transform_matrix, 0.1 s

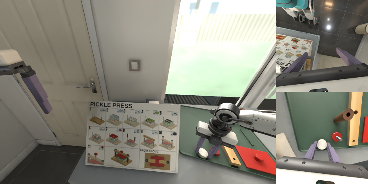R 435 -315 22, 0 0 -100, -48 -88 0, 43. L 361 356 331, 0 0 -100, -29 96 0, 128. Base. Camera 160 3 525, 86 3 -51, 3 -100 0
right matrix: 0.879 -0.477 0.000 0.435 -0.477 -0.879 0.001 -0.315 0.000 -0.001 -1.000 0.022; gripper: 0.043
left matrix: -0.957 -0.291 0.002 0.361 -0.291 0.957 0.001 0.356 -0.002 0.000 -1.000 0.331; gripper: 0.128
base: 0.000 0.000 0.000

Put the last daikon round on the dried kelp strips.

right matrix: 0.875 -0.485 0.001 0.438 -0.485 -0.875 0.002 -0.317 0.001 -0.002 -1.000 0.049; gripper: 0.041
left matrix: -0.957 -0.291 0.002 0.361 -0.291 0.957 0.000 0.356 -0.002 0.000 -1.000 0.331
